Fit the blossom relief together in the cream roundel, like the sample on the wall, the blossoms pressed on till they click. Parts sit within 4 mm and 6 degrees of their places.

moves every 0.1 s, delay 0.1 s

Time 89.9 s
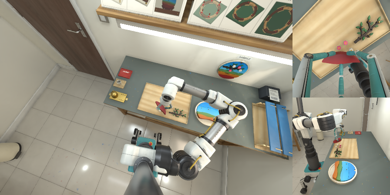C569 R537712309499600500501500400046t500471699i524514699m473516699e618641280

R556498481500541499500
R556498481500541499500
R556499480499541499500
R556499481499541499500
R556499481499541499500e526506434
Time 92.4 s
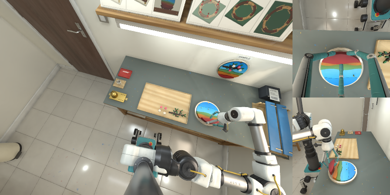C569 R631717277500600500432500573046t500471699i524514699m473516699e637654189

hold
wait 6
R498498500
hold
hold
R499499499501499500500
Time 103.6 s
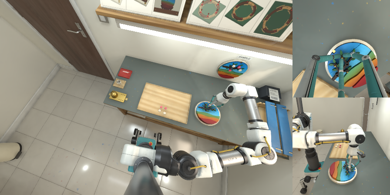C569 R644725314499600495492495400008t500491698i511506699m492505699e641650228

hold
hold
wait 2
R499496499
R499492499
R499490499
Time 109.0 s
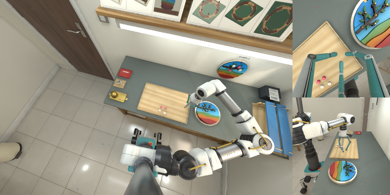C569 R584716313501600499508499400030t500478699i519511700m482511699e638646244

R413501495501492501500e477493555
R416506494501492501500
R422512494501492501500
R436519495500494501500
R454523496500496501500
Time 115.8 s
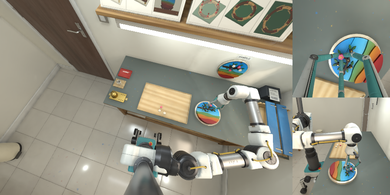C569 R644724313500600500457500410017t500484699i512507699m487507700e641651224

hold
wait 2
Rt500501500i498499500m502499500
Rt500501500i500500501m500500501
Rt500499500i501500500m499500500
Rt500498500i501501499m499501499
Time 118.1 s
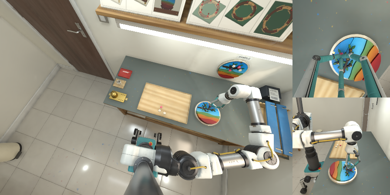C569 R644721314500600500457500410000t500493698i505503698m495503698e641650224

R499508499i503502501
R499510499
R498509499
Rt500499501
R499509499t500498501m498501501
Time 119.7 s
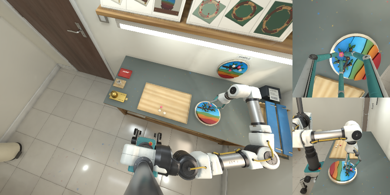C569 R643719314500600500457500410031t500478700i519510701m481511701e641650224

R435490494500486500500t500503500
R425494493500484500500t500502500
R421497493500483500500
R419498493500483500500m501500500e498496518
R419498492499483500500e497494523
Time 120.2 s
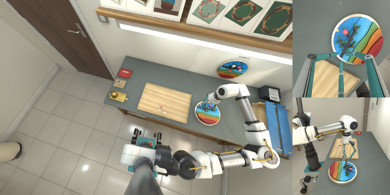C569 R619716312500600500474501403031t500478700i519511700m481511700e641649226

R419499492499483501500e495493529
R419498492499483501500
R419499492500483501500
R419499492500483501500
R419499492500483501500
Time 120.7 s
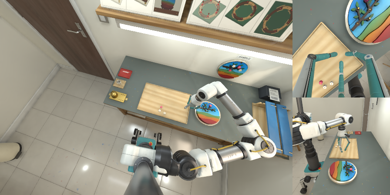C569 R584715310501600500500500400031t500478699i519511700m482511700e638646242

R419499492500483501500e478492554
R419500492500483500500
R420502492500483500500
R421504492500483501500
R427511493500484501500
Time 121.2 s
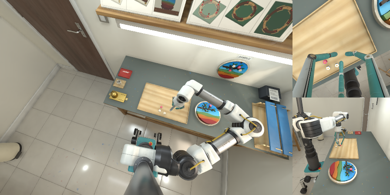C569 R556716308501600500521500402031t500478699i519511700m482511700e630643262

R436518493500486501500e463506549
R453523495500490501500e472508535
R470523496500494501500
R485519498
R493513498
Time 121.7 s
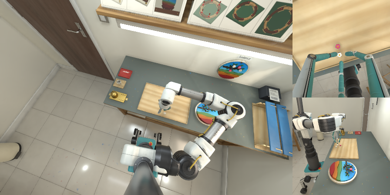C569 R533723306500600500538500408031t500478699i519511700m482511700e617645282

R498507499500499500500
hold
R499500499
hold
hold
hold
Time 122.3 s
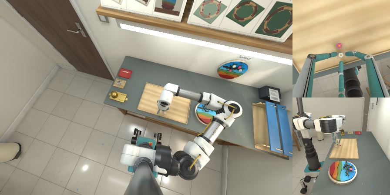C569 R532726306500600500539500408031t500478699i519511700m482511700e616646282

hold
R498504500
R498510500
R498514500
R498514500t500503500i497498500m503498500
R498510500t500508500i492496500m505497500
R498506499t500505500i495497500m505497500
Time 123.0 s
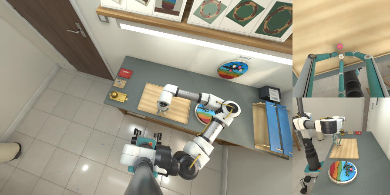C569 R531730306500600500539500408023t500482700i516509700m484509700e616648283

Rt500505500i495497500m505497500
Rt500502499i497498499m502498499
Rt500503499i496498498m503498498
hold
hold
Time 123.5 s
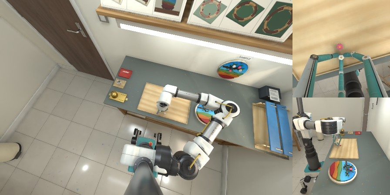C569 R531731306500600500539500408017t500485699i513507699m486507699e616649283

hold
hold
hold
R500500499
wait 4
R500488499
R502477500
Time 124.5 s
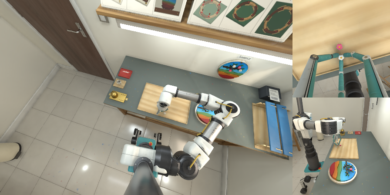C569 R532731306500600500539500408017t500485699i512507699m486507699e616649283

R512463501500498500500
R526456502500496500500
R548460505500494500500e535484455
R565469506500491500500m504499499e543491441
R577481508500490500500e544499433
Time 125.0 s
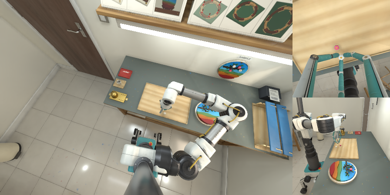C569 R539719306500600500543500409017t500485699i513507699m486507699e622644276

R582490508500489500500e540506431
R584496509500489499500e534510434
R585498509500489499500e527510438
R585499508500489499500e521509443
R585499508500489499500e517507447
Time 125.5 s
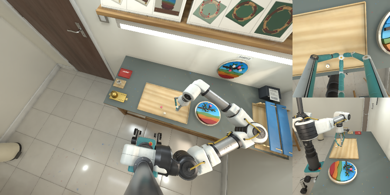C569 R574715310499600500556500417017t500486699i513507699m487508699e637645245

R585499508500488499500
R585499509500488499500
R585499509500488499500
R584500508500489499500
R580504507501489499500
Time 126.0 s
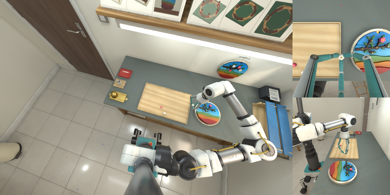C569 R608715313499600499569500427017t500486699i513507699m487508699e641648230

R574508507501490499500
R558513506501492499500
R541515504
R522514502500497499500
R510510500
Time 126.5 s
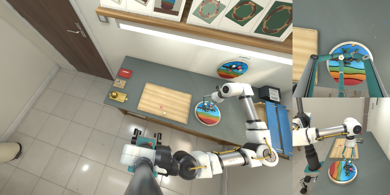C569 R633719316499600500576500435017t500486699i513507699m487508699e641650227

hold
hold
hold
hold
hold
R499499500
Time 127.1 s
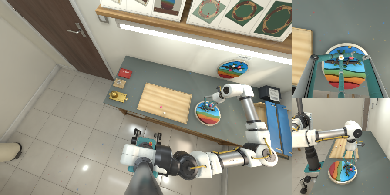C569 R635722316500600500577500436017t500486699i513507699m487508699e641650227

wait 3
R498499499501500500500
R498500499
R498503499501500501500
R499505499
R499505500
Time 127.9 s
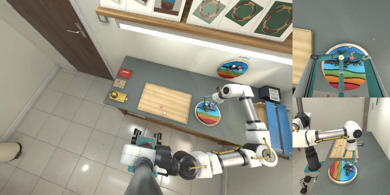C569 R635723316499600500577501436017t500486699i513507699m487508699e641651226

hold
hold
hold
hold
Rt500501500i498500500m501499500
Rt500500499i500500501m500500501
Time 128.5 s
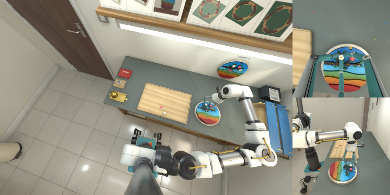C569 R635724316499600501577501436017t500485699i513508699m486508699e641651226

Rt500499500i501500500m499501500
Rt500498500i502500499m499501499
Rt500497500i502501499m498501499
Rt500497500i502502500m498501500
Rt500497500i502502500
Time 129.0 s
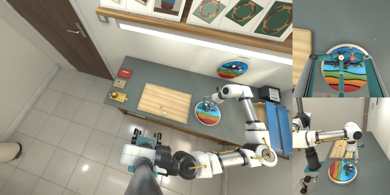C569 R635724316499600501577501436024t500482699i516509699m484510699e641651226

hold
R499495499i501500500
R499489498500500499500m499500500e500495501
R499486498t500505500i496498500m504497500
Rt500510500i491495500m509495500
Rt500504499i495497498m506497498
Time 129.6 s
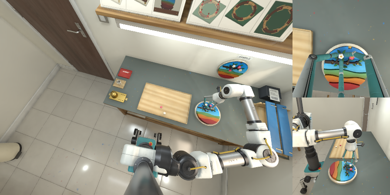C569 R635721316500600501577501436020t500484699i514509699m486508699e641650226

Rt500516494i480488491m521488491
Rt500503501i498499501m502499501
Rt500499503
Rt500499501i500501501m500500501
Rt500500501i501500501m499501501
R498500500t500500501
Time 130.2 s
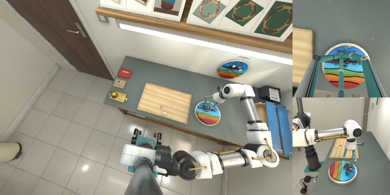C569 R635721316500600500577500436003t500491699i507504698m494503699e641649226

R498504499t500499500
R498507499t500500499
R499510499
R499510499
Ri499500500m499500500
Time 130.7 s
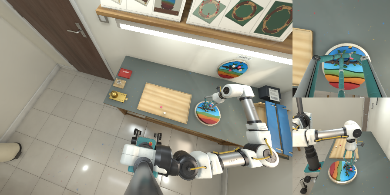C569 R635722316500600501577501436005t500491699i508504699m493505699e642650227

R499509500499500500500
Rm501499500
Rt500507497i491495497m509494497
Rt500509497i489494496m511493496
R499507499t500509497i488493496m512493496
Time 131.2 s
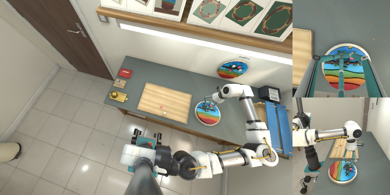C569 R635722317500600501577500436001t500492698i506504697m495503697e642650228

R500502497t500509497i489493496m510494496
R500499497t500509497
R500498497t500504498i495497498m505498498
Rt500494500i505503501m495504501
Rt500488501i512507502m488508502
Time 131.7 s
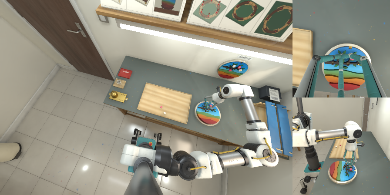C569 R635722316500600500577500436000t500493698i505502697m495502697e641650227

R499498499t500488502i512507503m488508503
Ri510506502m490506502
Ri504502501m496502501
Ri501501500m499501500
R498497499t500499500i501501500m499501500
R497491499
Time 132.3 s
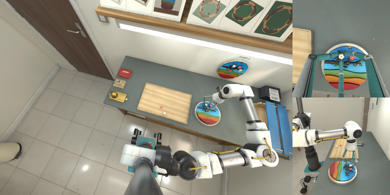C569 R635722316500600500577500436028t500480700i518510700m482510700e641650226

R494485499t500499500
R482481499
R467482498500499500500
R447486498500497500500
R432490497500496500500
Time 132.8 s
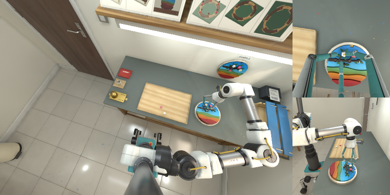C569 R631718316500600500577500436031t500479700i519511700m481511700e641649227

R421494497500496500500e496496522
R417496497500496500500e495494526
R415497497500496500500
R415499496499496500500
R415499495499496501500
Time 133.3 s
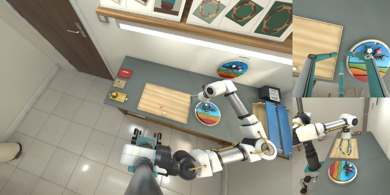C569 R598715316501600501581500441031t500479700i519511700m481511700e639647239

R414499496500496501500
R414499496500496501500e480493551
R414499496500496501500
R415501496500496500500
R417504496500496500500
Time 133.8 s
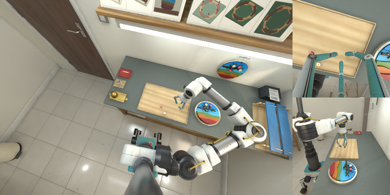C569 R568715315500600500583500445031t500479700i519511700m481511700e633645256

R423511496500496500500
R432518496500496501500e465504548
R450523497
R468524498
R484519498
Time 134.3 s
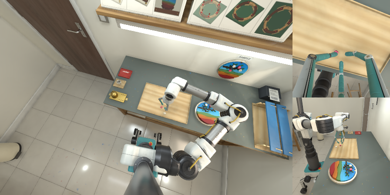C569 R539721314501600500586499449031t500479700i519511700m481511700e618645280

R493513498
hold
hold
hold
hold
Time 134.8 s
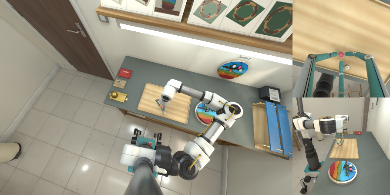C569 R536726314500600500586500450031t500479700i519511700m481511700e618647281

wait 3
R499505500
R499510500
R499514499
R499513499t500503500i497498500m503498500
R499510499t500505500i495497500m508495500
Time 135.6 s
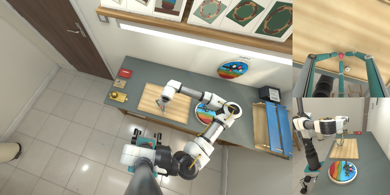C569 R536729314500600500586500450030t500479700i519511700m481511700e617648281

Rt500505500m505497500
Rt500505500i495497500m505497500
R499500500t500501500i499499500m501499500
Rt500502499i496498499m504498499
Ri496498498m504498498
hold
Ri497498499
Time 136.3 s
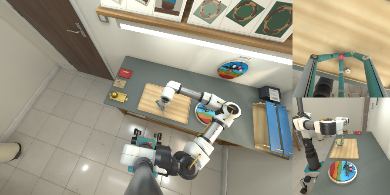C569 R536731314500600500586500450017t500485699i513508699m488507700e617650281

Rt500502499
hold
R499494499
R499484499
R505471498500501500500
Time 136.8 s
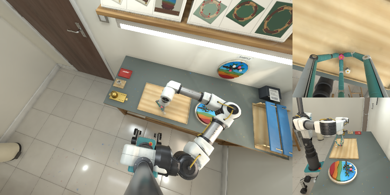C569 R536731314500600500586500450017t500485699i514508700m488507699e617649281

R516460497500503500500
R534458495500507500500
R553463494500510500500e536486451
R568475492500513500500e540492439
R576485491500514500500
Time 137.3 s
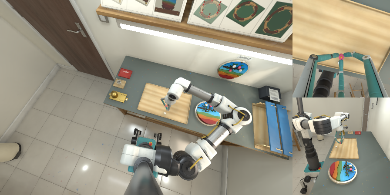C569 R548717313500600500582501443017t500485699i514507700m488507699e624644273

R579493490499515499500
R580497490499515499500
R581499490500515499500
R581499490500515499500
R581498490500515499500
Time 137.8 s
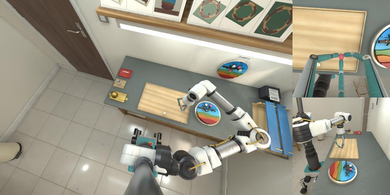C569 R579715309499600500569500428017t500485699i514507700m488507699e637646246

R581498491500515499500
R581499491500515499500
R581500490500515499500
R578503490500514499500
R573506491500514499500
